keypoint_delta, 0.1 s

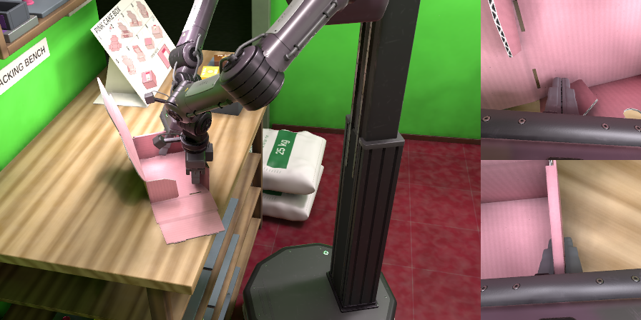R -239 860 1289, -40 91 -13, -32 0 95, 9. L -134 852 1138, -6 98 19, -8 -19 98, 0. Base. Camera 1710, -1 57 82, 100 2 0

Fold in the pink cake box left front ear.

R503512503490496505495496491 L493496452500503493504503484 B500500500
